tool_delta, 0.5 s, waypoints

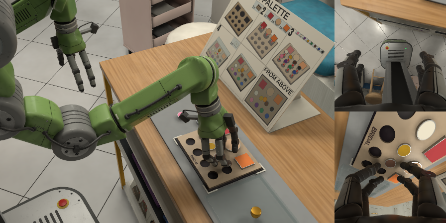R 137 760 634, 31 94 -15, 43 0 90, 42, tips 18 -28 147, 18 30 146, -18 24 146, -18 -24 146. L -283 693 905, 0 100 0, 55 0 -84, 126, tips 18 74 147, 18 -74 147, -18 -74 147, -18 74 147. Base. Camera 803, -1 69 72, 100 2 0

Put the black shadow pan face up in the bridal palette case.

R538560458502500505492t500503500i500495500m500500500r500499500 L500500500500500500500 B500500500
